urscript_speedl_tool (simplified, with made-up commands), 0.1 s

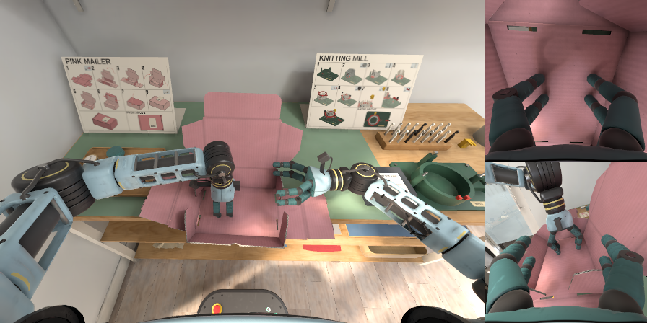R 104 452 290, -99 12 2, 5 25 97, 102, tips 18 -59 131, 19 59 131, -19 63 131, -19 -59 131. L -56 555 277, 0 100 0, 2 0 100, 60, tips 19 38 131, 19 -39 131, -19 -36 131, -19 38 131. Base. Head 0 51. Camera 1372, 0 78 63, 100 0 0

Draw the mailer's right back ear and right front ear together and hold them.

right: speedl(in_tool([-0.021, -0.062, 0.000, 0.01, 0.05, 0.02]), a=5)
right: rq_move(5)
right: set_thumb([0.000, -0.016, 0.000])
right: set_index([0.000, 0.011, 0.000])
right: set_middle([0.000, 0.012, -0.004])
right: set_ring([0.000, -0.011, 0.000])
left: speedl(in_tool([0.000, 0.000, 0.000, 0.00, 0.00, 0.00]), a=5)
left: rq_move(153)
left: set_thumb([0.000, 0.000, 0.000])
left: set_index([0.000, 0.000, 0.000])
left: set_middle([0.000, -0.010, 0.000])
left: set_ring([0.000, 0.000, 0.000])
set_base([0.000, 0.000, 0.00])
set_head([0.00, 0.00])
